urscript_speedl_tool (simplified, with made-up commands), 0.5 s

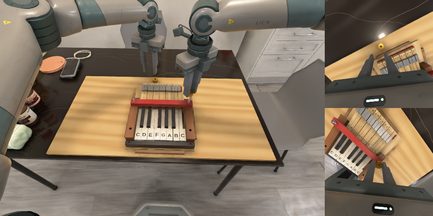R 104 419 416, 0 100 0, 83 0 56, 25. L -59 466 605, 0 100 0, 94 0 -35, 40. Base. Head 2 51. Camera 564, 0 78 62, 100 0 0

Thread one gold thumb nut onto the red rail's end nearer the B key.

right: speedl(in_tool([-0.005, -0.002, 0.025, 0.00, 0.00, -0.01]), a=5)
right: rq_move(255)
left: speedl(in_tool([0.026, 0.019, 0.059, 0.00, 0.00, -0.16]), a=5)
left: rq_move(176)
set_base([0.000, 0.000, 0.000])
set_head([0.00, 0.00])
